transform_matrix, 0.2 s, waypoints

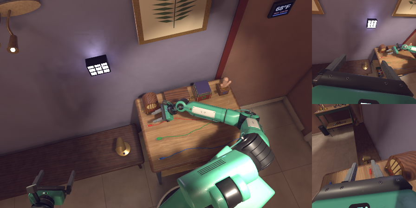R 605 -180 993, 43 71 -56, 85 -52 1, 44. L 501 366 1445, 68 -52 -53, -64 -76 -8, 110. Base. Camera 92 154 2381, 37 -26 -89, -64 -77 -5
right matrix: 0.285 0.855 0.434 0.605 0.477 -0.519 0.709 -0.180 0.831 0.005 -0.556 0.993; gripper: 0.044
left matrix: 0.359 -0.644 0.676 0.501 -0.393 -0.761 -0.516 0.366 0.847 -0.081 -0.526 1.445; gripper: 0.110
base: 0.000 0.000 0.000

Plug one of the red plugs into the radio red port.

right matrix: 0.297 0.848 0.439 0.621 0.475 -0.529 0.703 -0.176 0.829 0.000 -0.560 0.939
left matrix: 0.358 -0.644 0.676 0.501 -0.394 -0.760 -0.516 0.366 0.846 -0.081 -0.526 1.445
